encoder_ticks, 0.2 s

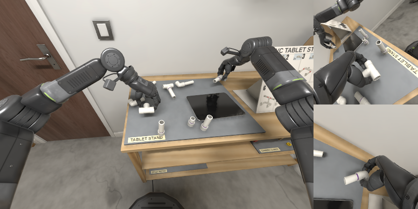R joints 98 35 -61 43 61 -70 11, 738 -396 78, 0 0 -100, 99 -12 0, 27, tips 15 26 124, 24 67 125, 6 68 125, -10 42 56, -22 42 51. L joints 96 32 -70 94 107 -76 -32, 489 38 76, 0 0 -100, 6 100 0, 34, tips 15 -20 124, 24 -72 126, 6 -66 124, -10 -42 59, -22 -40 53. Torso joints 176. Base. Head 0 35. Camera 170 -1 408, 71 0 -71, 0 -100 0
3161,2450,1351,2533,2747,1249,2169,27,15,26,124,24,67,125,6,68,125,-10,42,56,-22,42,51,3135,2415,1252,3113,3264,1179,1680,34,15,-20,124,24,-72,126,6,-66,124,-10,-42,59,-22,-40,53,176,0,0,2048,2048,2445

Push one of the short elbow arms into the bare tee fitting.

3163,2448,1351,2528,2746,1248,2166,12,17,52,115,23,57,122,6,56,121,-11,42,56,-21,41,51,3137,2414,1254,3112,3265,1176,1681,19,16,-29,123,24,-67,125,6,-65,124,-10,-43,58,-22,-41,52,176,0,0,2048,2047,2447
